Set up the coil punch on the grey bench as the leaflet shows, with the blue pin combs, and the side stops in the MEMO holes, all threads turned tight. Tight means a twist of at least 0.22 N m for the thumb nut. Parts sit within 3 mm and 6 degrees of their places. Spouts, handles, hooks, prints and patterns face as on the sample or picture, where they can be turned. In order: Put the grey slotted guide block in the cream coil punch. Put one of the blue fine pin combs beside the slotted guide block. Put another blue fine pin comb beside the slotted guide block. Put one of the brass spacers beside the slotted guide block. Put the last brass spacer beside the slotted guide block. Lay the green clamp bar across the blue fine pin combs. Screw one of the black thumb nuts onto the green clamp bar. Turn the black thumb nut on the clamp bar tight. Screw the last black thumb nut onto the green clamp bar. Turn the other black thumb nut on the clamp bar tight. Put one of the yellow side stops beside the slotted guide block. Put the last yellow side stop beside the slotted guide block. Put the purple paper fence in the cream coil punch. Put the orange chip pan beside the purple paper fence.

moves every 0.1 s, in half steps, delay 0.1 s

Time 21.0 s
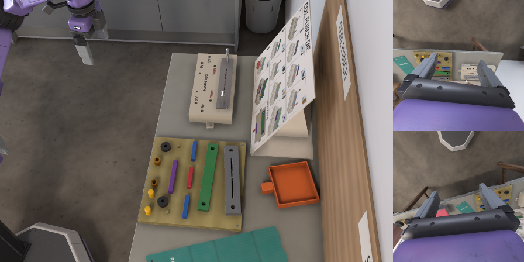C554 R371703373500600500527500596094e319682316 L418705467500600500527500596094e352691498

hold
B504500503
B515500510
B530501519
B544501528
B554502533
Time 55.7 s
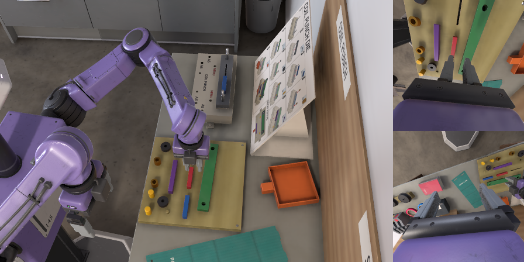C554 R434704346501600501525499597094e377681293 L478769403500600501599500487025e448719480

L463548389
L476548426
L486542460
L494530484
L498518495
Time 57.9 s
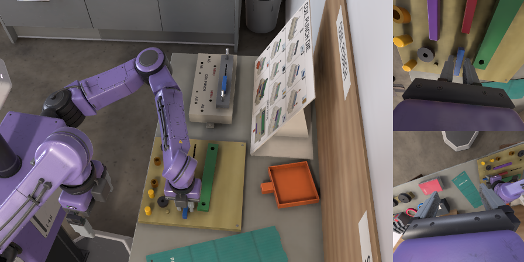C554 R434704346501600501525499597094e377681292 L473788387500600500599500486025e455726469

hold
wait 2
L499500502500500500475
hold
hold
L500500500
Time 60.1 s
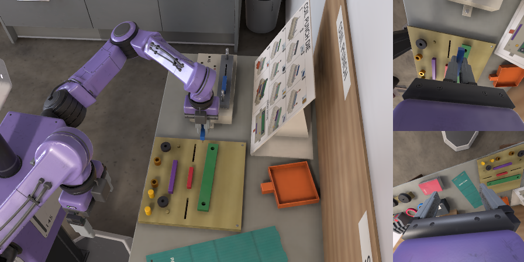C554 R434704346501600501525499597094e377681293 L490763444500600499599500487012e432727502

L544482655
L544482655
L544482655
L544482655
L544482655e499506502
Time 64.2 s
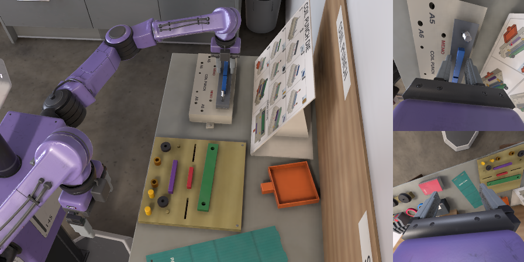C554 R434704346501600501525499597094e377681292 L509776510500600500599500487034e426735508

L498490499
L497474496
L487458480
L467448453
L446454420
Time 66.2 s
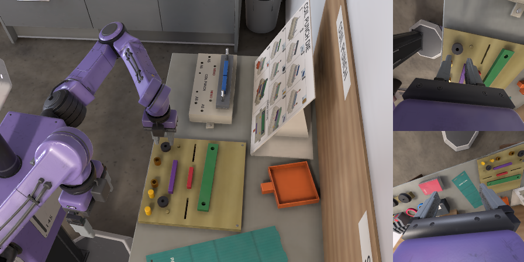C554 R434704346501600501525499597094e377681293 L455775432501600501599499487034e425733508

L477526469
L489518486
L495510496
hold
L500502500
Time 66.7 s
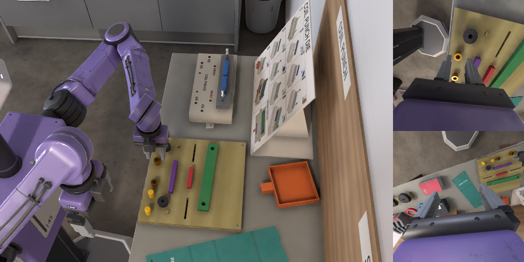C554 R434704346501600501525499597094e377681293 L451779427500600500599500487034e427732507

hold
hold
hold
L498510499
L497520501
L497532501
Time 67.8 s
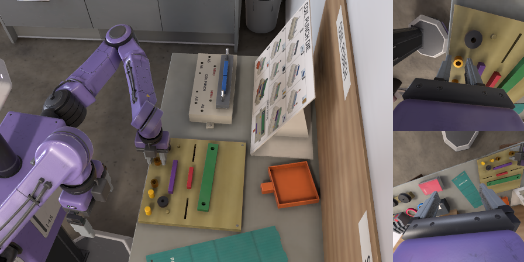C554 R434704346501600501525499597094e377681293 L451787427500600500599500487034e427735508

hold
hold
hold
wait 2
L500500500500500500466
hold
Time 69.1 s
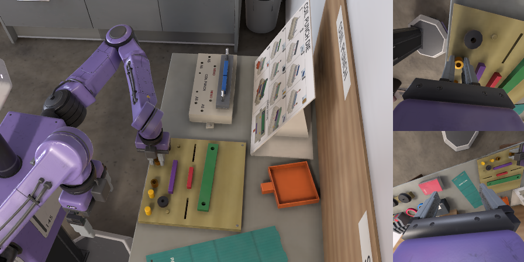C554 R434704346501600501525499597094e377681293 L451786427500600500599500487021e427734507

L514444518
L530432535
L555430556
L582438578
L601448594
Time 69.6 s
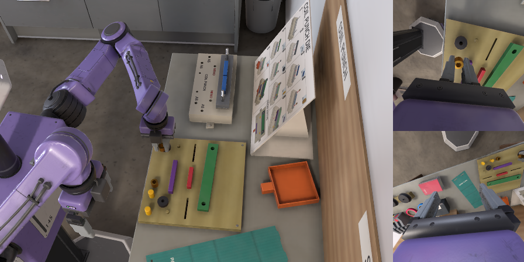C554 R434704346501600501525499597094e377681293 L459773435500600499599500487021e423733510

L612458604
L615464607
L616466608
L615466607e519496489
L615466607e528492483
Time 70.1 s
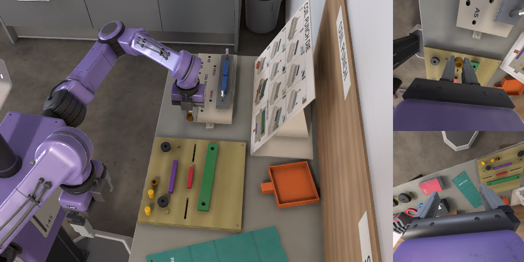C554 R434704346501600501525499597094e377681293 L483765457499600499599500487021e422733510

L610472603
L599478593
L579488574
L555498551503500499500
L532504529
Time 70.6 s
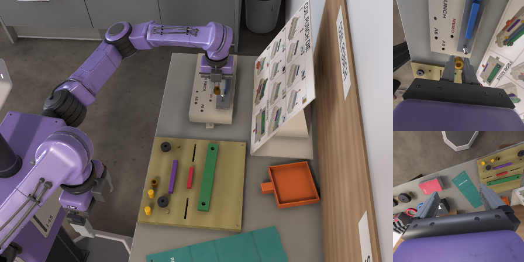C554 R434704346501600501525499597094e377681292 L502760475499600499599501487021e429731506

L515508514
hold
L502504501
hold
hold
hold
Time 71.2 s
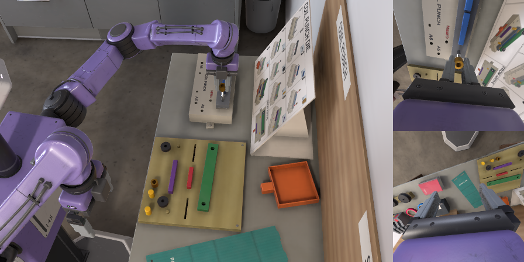C554 R434704346501600501525499597094e377681293 L505761477500600500599500487021e430731505

hold
L500504500
L500508500
L498512499
L498514499
L498520499
L500528500
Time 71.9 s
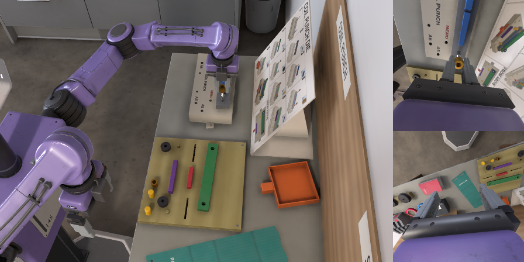C554 R434704346501600501525499597094e377681293 L504764477500600500599500487021e429732505

L500542500
L500550500
L500550500
L500544500
L500530500
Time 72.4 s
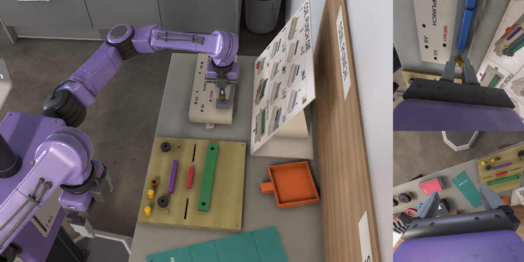C554 R434704346501600501525499597094e377681293 L505773477499600500599501487021e428734507

L500518500
hold
hold
hold
L500504500500500500500
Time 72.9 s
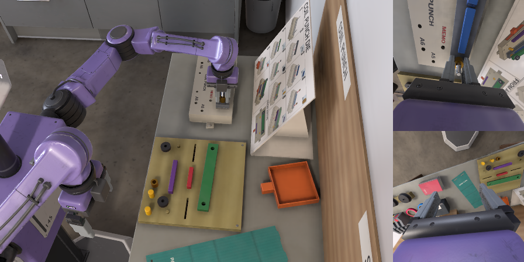C554 R434704346501600501525499597094e377681293 L505775477500600500599500487021e428735507

hold
hold
L500500500
hold
hold
hold
L500500500500500500513
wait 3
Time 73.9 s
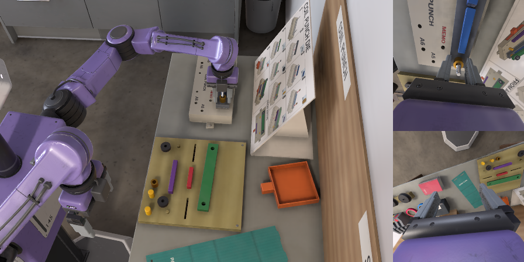C554 R434704346501600501525499597094e377681293 L505775477500600500599500487034e428735507

hold
L500488500
L498474499
L497440496
L494406490
L484378479
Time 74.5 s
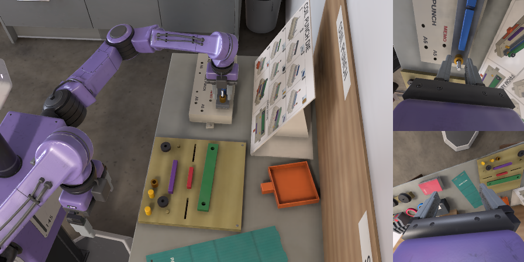C554 R434704346501600501525499597094e377681293 L504767477500600500599500487034e428732506

L470368461
L450390438
L431422413
L415460396
L408488384e489488504
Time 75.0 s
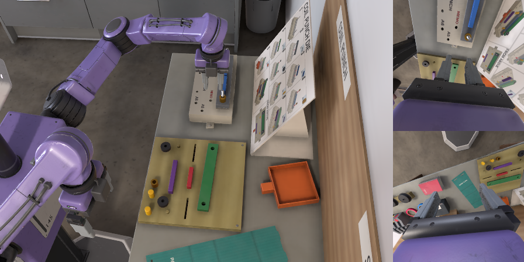C554 R434704346501600501525499597094e377681293 L494746463501600500599499487034e428724504

L403504379e498492499
L402512377e505492494
L401512376
L399514375
L398512377
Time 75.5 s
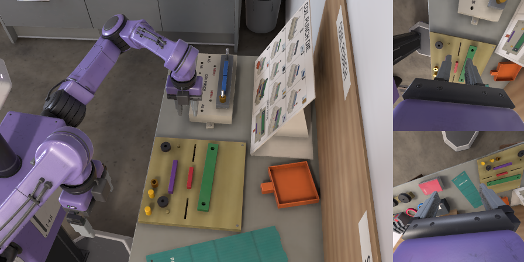C554 R434704346500600501525499597094e377681293 L473748438501600501599499487034e429721503

L400514377
L404528382e533468456
L409548386e539476452
L424582405e543498458
L442610427e542518469
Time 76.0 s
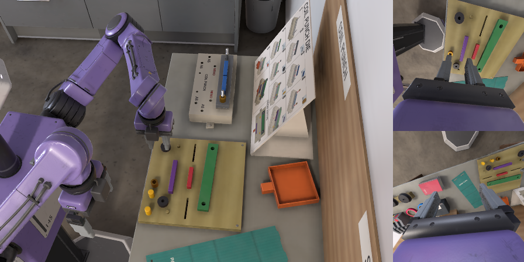C554 R434704346501600501525499597094e377681293 L454755414501600501599500487034e435714494

L462624455e537534480
L477618473e529542490
L488594488
L494564495
L496538498
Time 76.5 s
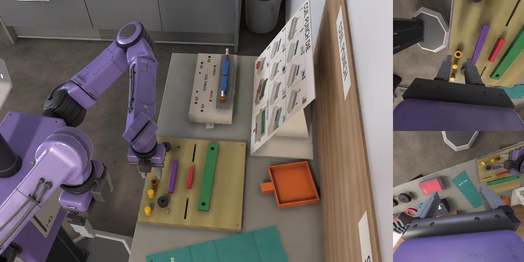C554 R434704346501600501525499597094e377681293 L449777408500600500599500487034e441721491

L498520499
L498510499
L500504500
hold
hold
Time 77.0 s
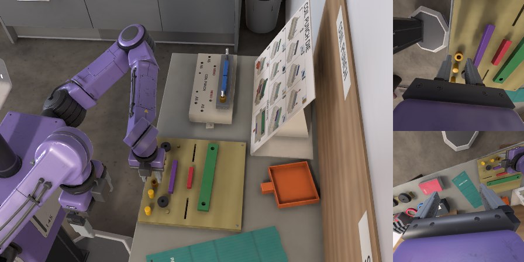C554 R434704346501600501525499597094e377681293 L449779408500600500599500487034e441722491

hold
L500510500
L500522500
L500532500
L500538500
L500534500
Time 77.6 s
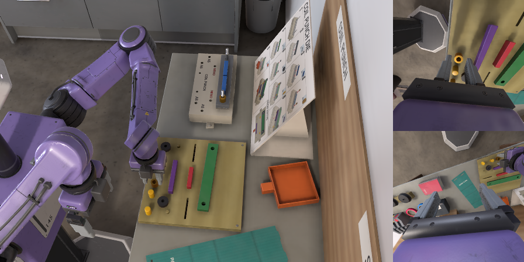C554 R434704346501600501525499597094e377681293 L449784408500600500599500487034e442724491

L500528500
L500518500
L500512500
L500506500
hold
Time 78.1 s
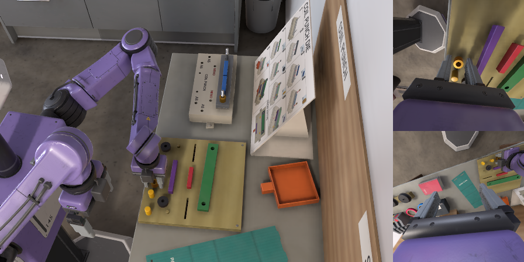C554 R434704346501600501525499597094e377681293 L449788408500600500599500487034e443725491

hold
hold
hold
L500500500500500500466
hold
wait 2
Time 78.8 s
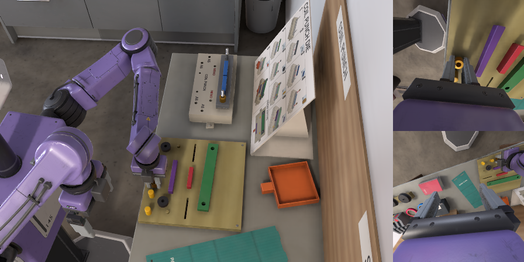C554 R434704346501600501525499597094e377681293 L449788408500600500599500487020e443725491

L499490502
L501474503
L509450518e482492518
L524424543e465492536
L541420576e444504560
L556434608e431524573
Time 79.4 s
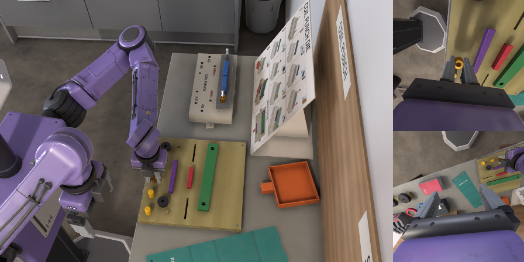C554 R434704346501600501525499597094e377681293 L451779412500600500599500487020e437724496

L567454631
L575468643
L576478649
L576480649
L576482649
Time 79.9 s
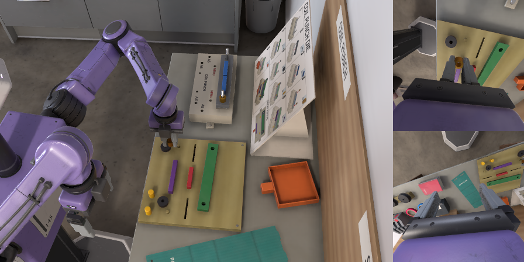C554 R434704346501600501525499597094e377681292 L466770439500600499599500487020e422733510

L576482649
L576482649
L576482649
L577480647
L577480647
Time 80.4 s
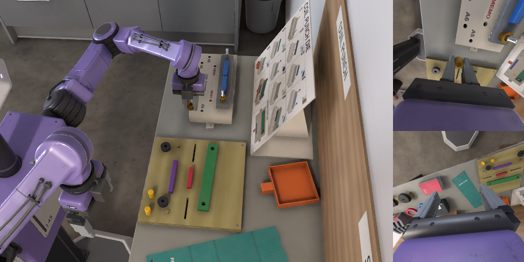C554 R434704346501600501525499597094e377681292 L482766470499600499599500487020e415737514

L577480647
L576480649
L576480649
L576480649e550476471
L572484640
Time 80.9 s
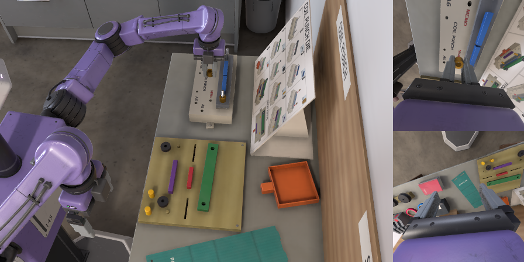C554 R434704346501600501525499597094e377681292 L498762501499600499599501487020e421733511

L566490628
L554496604
L537502574
L521508544
L510508520
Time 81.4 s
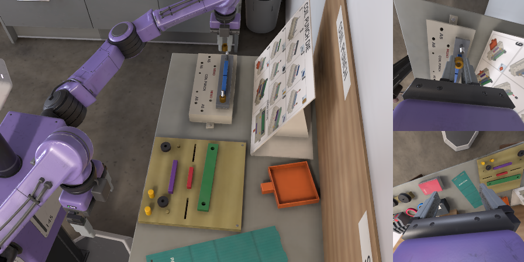C554 R434704346501600501525499597094e377681293 L510760523499600499599500487020e433729502

L505506509
hold
hold
hold
hold
hold
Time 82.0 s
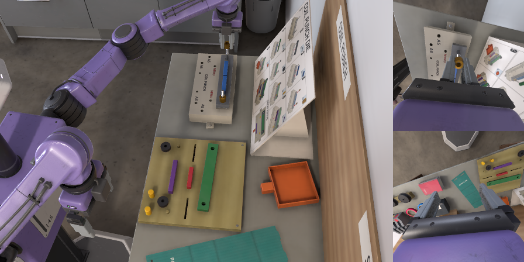C554 R434704346501600501525499597094e377681293 L511761525500600500599500487020e434729501

L499504497
L499510497
L499514497
L500514500
L500520500
L500528500
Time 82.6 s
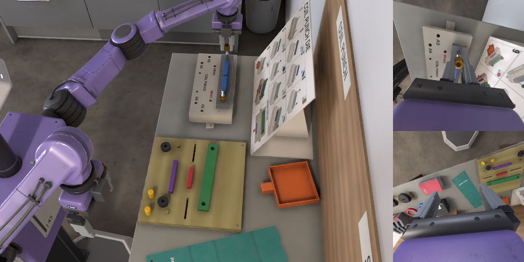C554 R434704346501600501525499597094e377681293 L511764525500600500599500487020e433730502

L500540500
L500550500
L500550500
L498544499
L500528500
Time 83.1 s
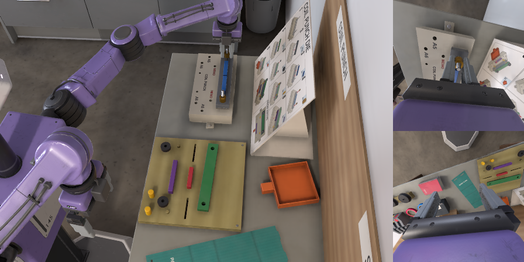C554 R434704346501600501525499597094e377681293 L511774525500600500599500487020e431733504

L498518499
hold
hold
hold
L500500500500500500500
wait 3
L500500500500500500525
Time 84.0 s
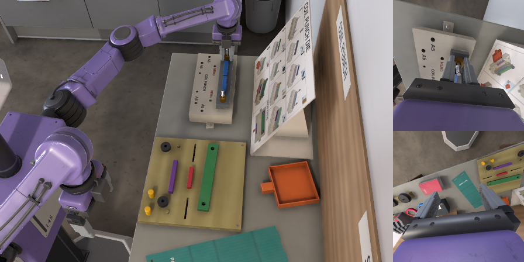C554 R434704346501600501525499597094e377681293 L511775525500600500599500487020e431734505

hold
hold
hold
hold
L500488500
L499474497
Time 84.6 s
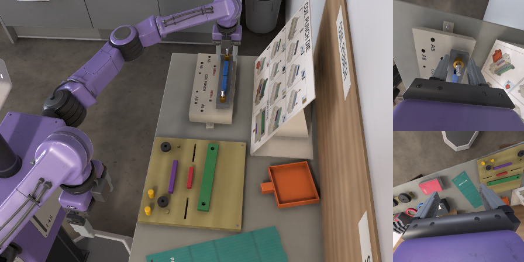C554 R434704346501600501525499597094e377681293 L511775525500600500599500487045e431733505

L498444486
L494418471
L489412437
L480426404500502500500
L475458374
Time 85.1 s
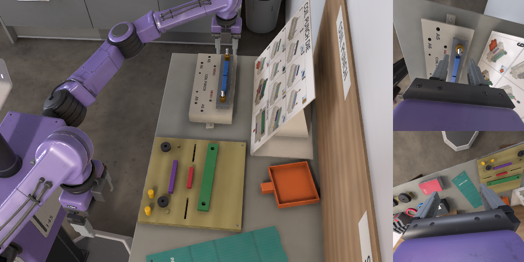C554 R434704346500600501525499597094e377681293 L510761516501600500599499487045e430729505

L471484359
L471504350499502502500
L472510348e496506505
L471512346499502502500
L471512346499502502500
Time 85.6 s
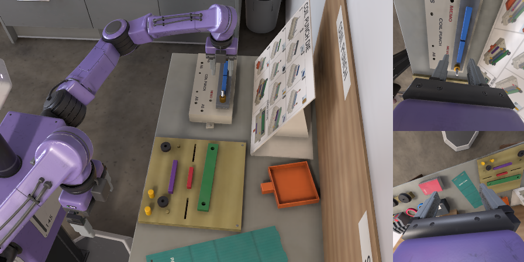C554 R434704346500600501525499597094e377681293 L504760486501600501599499485045e426729507

L471512346
L471512346497502501500
L469512345497502501500
L469512345
L471512346499502502500e545476453
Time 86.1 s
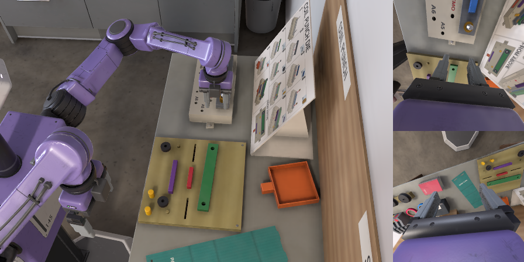C554 R434704346501600501525499597094e377681292 L498762454500600501599500484045e432725502

L471514346499502502500e548478448
L471528350
L472544357497504501500
L478564387
L485578421
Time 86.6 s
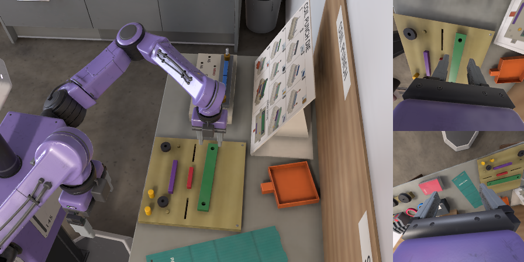C554 R434704346501600501525499597094e377681293 L492768424500600501598500482045e442721490

L492572456498500499500
L496556480e512522495
L498534495e506520501
L499518497
hold
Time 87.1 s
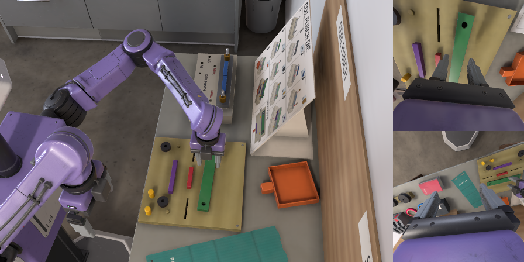C554 R434704346501600501525499597094e377681293 L491779418500600500598500482045e445724488

hold
hold
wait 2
L499510502
L499522502
L500534500
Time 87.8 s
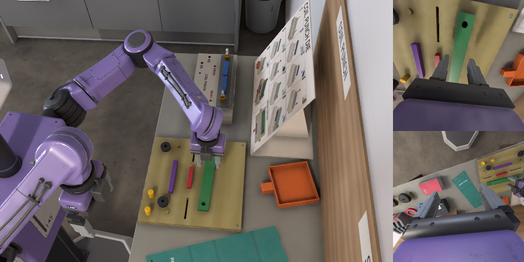C554 R434704346501600501525499597094e377681292 L491780418500600500598500482045e445725488

L500538500
L498534499
L500528500
L500518500
L500512500
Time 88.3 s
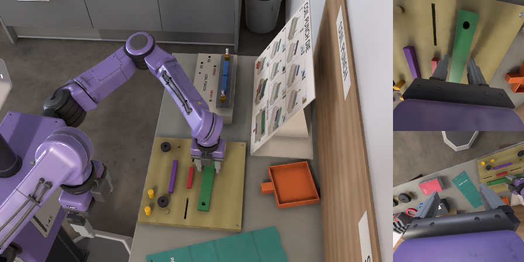C554 R434704346501600501525499597094e377681293 L491787418500600500598500482045e445728488

hold
hold
hold
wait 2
L500500500500500500460
L500500500500500500460
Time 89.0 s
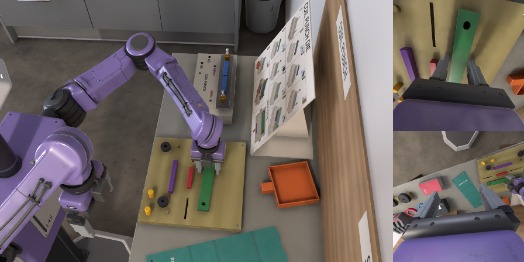C554 R434704346501600501525499597094e377681293 L491788418500600500598500482045e446728488

L500500500500500500467
hold
L500490500
L500474500
L501442503
L502404510e490470502
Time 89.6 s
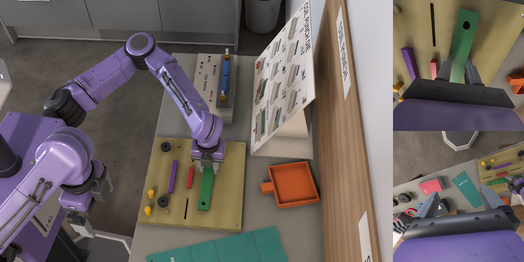C554 R434704346500600501525499597094e377681293 L491786418500600500598500482032e445726488

L504374524e480460508
L508362548e472458515
L514378580e466472528
L522414615500498500500
L527452640
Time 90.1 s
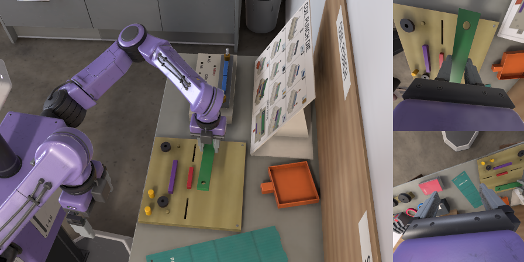C554 R434704346501600501525499597094e377681293 L493762427500600500598500482032e439720493

L530480657500496500500
L532496663
L531502664
L531502664502498501500e466534537
L529504663
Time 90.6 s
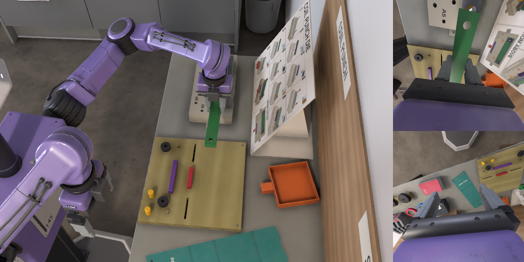C554 R434704346501600501525499597094e377681292 L499758460500600499599499484032e430725503

L531504664502496501500
L531504664
L528506656
L525510644502498501500
L520514614
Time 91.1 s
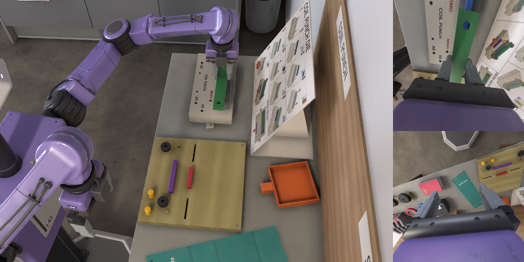C554 R434704346501600501525499597094e377681292 L506758493500600499599500486032e427729506

L514516580503498499500
L508514546
L503512521
hold
L499504502
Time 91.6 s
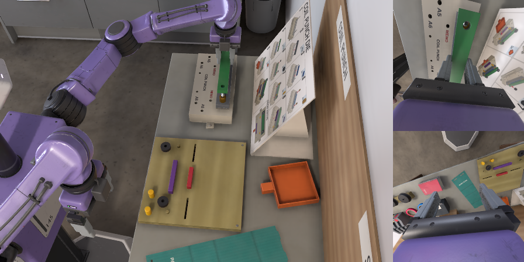C554 R434704346501600501525499597094e377681293 L509761507500600500599500487032e428729506

hold
hold
hold
hold
L500502500
L500508500
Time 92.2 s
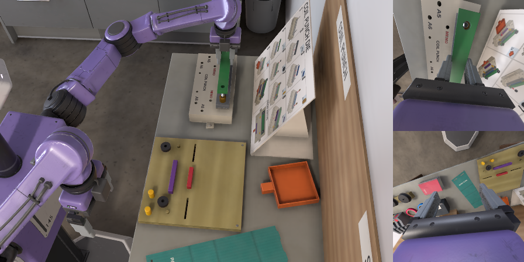C554 R434704346501600501525499597094e377681293 L509762507500600500599500487032e428730506

L500512500
L498514499
L498520499
L498528499
L500536500
